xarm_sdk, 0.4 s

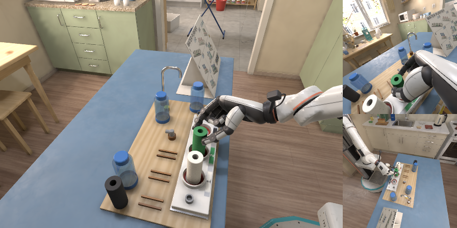R 582 -155 136, 63 46 -63, 59 -81 1, 27, tips 22 32 176, 21 96 178, 9 64 89, -15 60 80, -31 60 72. Base. Camera 543 294 606, 22 -72 -66, -96 -28 -2
arm.set_servo_cartesian([582.5, -155.4, 136.0, 179.3, -51.2, 36.7])
arm.set_gripper_position(165)
arm.move_thumb(21.7, 32.4, 176.4)
arm.move_index(21.3, 96.3, 178.5)
arm.move_middle(8.7, 64.0, 89.2)
arm.move_ring(-14.5, 60.2, 79.7)
arm.move_little(-31.2, 59.5, 72.0)
base.move(0.0, 0.0, 0.0)

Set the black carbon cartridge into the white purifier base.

arm.set_gripper_position(221)
arm.move_thumb(21.6, 27.6, 176.4)
arm.move_index(21.3, 105.0, 178.4)
arm.move_middle(8.7, 62.9, 100.1)
arm.move_ring(-13.9, 56.7, 88.5)
arm.move_little(-30.6, 56.3, 80.7)
